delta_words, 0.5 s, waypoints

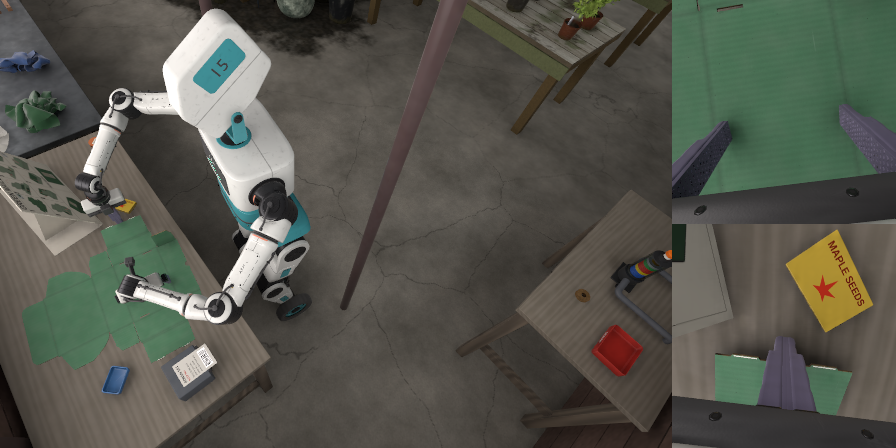R -733 1317 751, -1 100 2, 84 0 54, 0. L -550 1311 475, -20 93 32, 85 0 53, 126. Base. Camera 1329, 8 85 51, 100 -10 0

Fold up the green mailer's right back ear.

R right 5 up 15 near 10 tipnear 1 tipright 1 L right 2 down 19 away 4 tipaway 0 close 1 B500500501
